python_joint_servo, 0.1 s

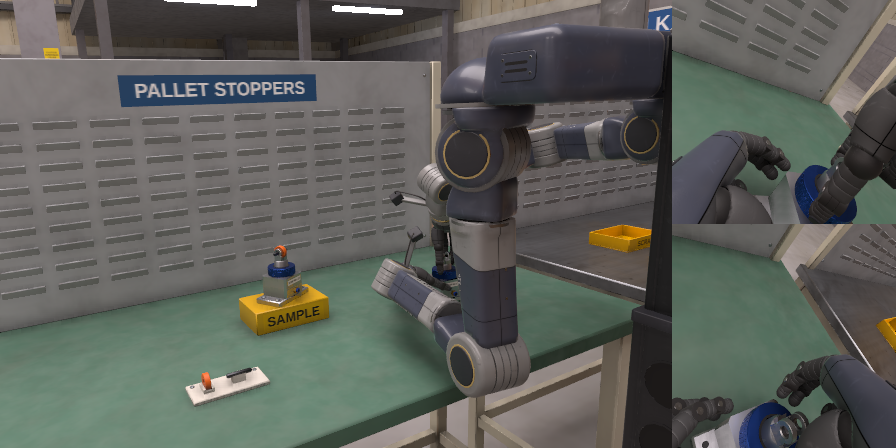R joints 7 82 -102 88 57 -106 136, 473 -58 86, 0 0 -100, 58 -82 0, 65, tips 14 7 125, 24 86 125, 7 87 126, -10 41 63, -21 39 57. L joints 22 0 -30 92 60 -47 8, 472 -23 47, 0 -91 -42, -100 0 0, 73, tips 15 -3 124, 24 -90 126, 6 -91 125, -10 -40 64, -21 -38 57. Torso joints 631. Base. Camera -445 729 455, 86 -47 -22, -48 -87 -4
right.servo_j([0.125, 1.434, -1.778, 1.534, 1.000, -1.843, 2.377])
right.gripper.move(0.065)
right.move_thumb(0.014, 0.007, 0.125)
right.move_index(0.024, 0.086, 0.125)
right.move_middle(0.007, 0.087, 0.126)
right.move_ring(-0.010, 0.041, 0.063)
right.move_little(-0.021, 0.039, 0.057)
left.servo_j([0.385, 0.000, -0.529, 1.610, 1.043, -0.814, 0.135])
left.gripper.move(0.073)
left.move_thumb(0.015, -0.003, 0.124)
left.move_index(0.024, -0.090, 0.126)
left.move_middle(0.006, -0.091, 0.125)
left.move_ring(-0.010, -0.040, 0.064)
left.move_little(-0.021, -0.038, 0.057)
torso.move(0.631)
base.move(0.000, 0.000, 0.000)

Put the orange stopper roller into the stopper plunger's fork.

right.servo_j([0.123, 1.560, -1.796, 1.565, 1.127, -1.832, 2.391])
right.gripper.move(0.064)
right.move_ring(-0.010, 0.041, 0.064)
right.move_little(-0.022, 0.040, 0.058)
left.servo_j([0.593, 0.004, -0.615, 1.692, 1.046, -0.964, 0.150])
left.gripper.move(0.072)
left.move_ring(-0.010, -0.040, 0.066)
left.move_little(-0.021, -0.038, 0.058)
